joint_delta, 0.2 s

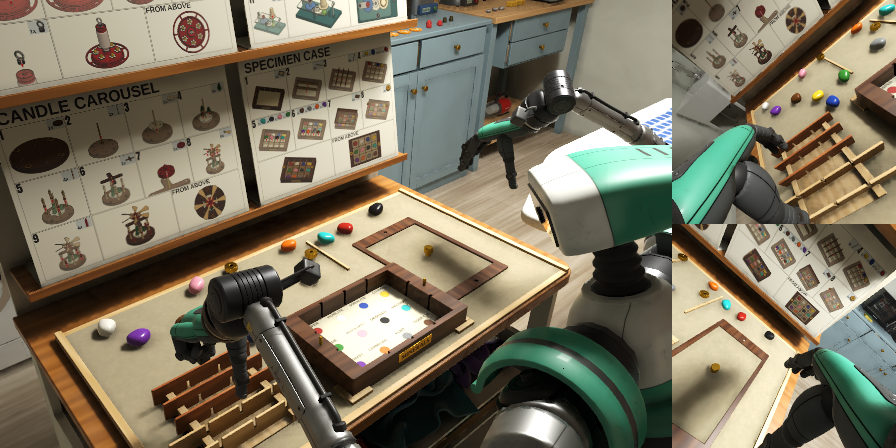R joints 145 73 -83 120 91 -92 47, 497 -255 185, 2 1 -100, 100 1 2, 96, tips 15 -12 123, 21 106 124, 4 106 125, -13 107 122, -28 104 102. L joints 74 107 -30 113 104 -70 9, 483 432 125, 0 1 -100, -100 9 0, 81, tips 15 2 124, 24 -92 126, 6 -96 125, -10 -40 67, -21 -39 59. Torso joints 80. Base. Camera -51 763 709, 60 -62 -50, -72 -70 1

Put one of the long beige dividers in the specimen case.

Rt500500500i500500500m500500500r500500500l500500500 L504532417539495581500480t500487500i500511500m500512500r500500500l500500500
